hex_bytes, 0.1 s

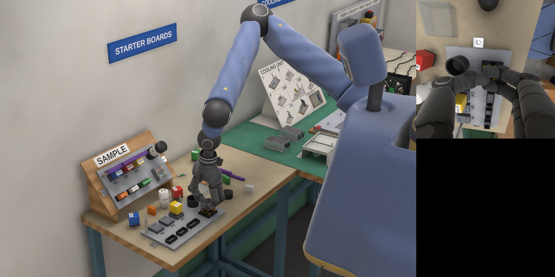R -23 1028 1545, -7 100 5, 78 8 -62, 0, tips 0 -4 155, 15 3 157, -15 4 157. Camera 1069, -1 45 89, 100 1 0

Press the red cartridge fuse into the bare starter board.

85278A77B7FC802856FFF8007A184180085783780085582F
